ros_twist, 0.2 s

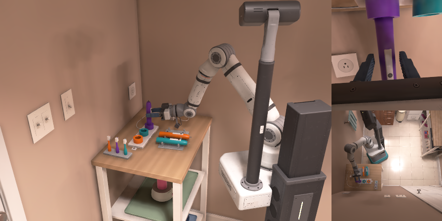R 505 492 109, 34 93 -15, -94 35 -1, 46. Base. Camera -1044 670 884, 89 -15 -44, -18 -98 -2

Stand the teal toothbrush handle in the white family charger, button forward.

twist: {linear: {x: 0.000, y: 0.000, z: 0.000}, angular: {x: 0.00, y: 0.00, z: 0.00}}
gripper: {position: 0.046}
cmd_vel: {linear: {x: 0.000, y: 0.000}, angular: {z: 0.00}}
